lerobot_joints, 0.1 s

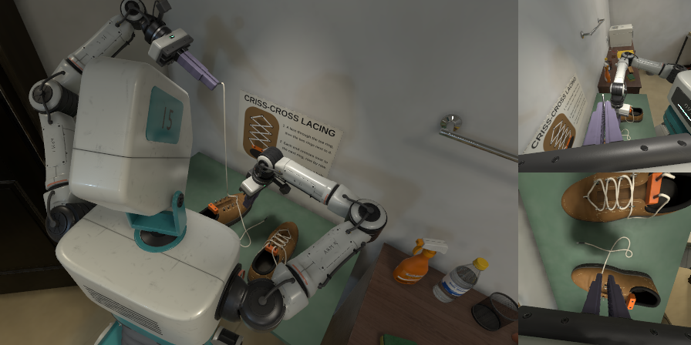R joints 103 34 -95 108 -80 74 5, 440 -55 154, 9 24 -97, -93 36 0, 12. L joints 136 37 -100 61 -18 86 133, 467 96 559, 3 -85 -53, -100 -3 0, 4. Torso joints 299. Base. Camera -180 -269 924, 70 21 -68, 37 -92 9
{"right_j1.pos": 103.3, "right_j2.pos": 34.1, "right_j3.pos": -94.7, "right_j4.pos": 108.0, "right_j5.pos": -80.0, "right_j6.pos": 74.4, "right_j7.pos": 4.8, "right_grip.pos": 9, "left_j1.pos": 135.9, "left_j2.pos": 37.4, "left_j3.pos": -100.0, "left_j4.pos": 61.2, "left_j5.pos": -18.0, "left_j6.pos": 86.3, "left_j7.pos": 133.2, "left_grip.pos": 3, "t1.pos": 299.3, "forward.pos": 0.0, "left.pos": 0.0, "turn_left.pos": 0.0}

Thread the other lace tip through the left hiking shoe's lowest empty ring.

{"right_j1.pos": 103.2, "right_j2.pos": 34.1, "right_j3.pos": -94.9, "right_j4.pos": 107.6, "right_j5.pos": -79.9, "right_j6.pos": 74.6, "right_j7.pos": 6.2, "right_grip.pos": 9, "left_j1.pos": 135.5, "left_j2.pos": 37.3, "left_j3.pos": -100.0, "left_j4.pos": 60.3, "left_j5.pos": -18.0, "left_j6.pos": 87.0, "left_j7.pos": 132.6, "left_grip.pos": 0, "t1.pos": 299.2, "forward.pos": 0.0, "left.pos": 0.0, "turn_left.pos": 0.0}
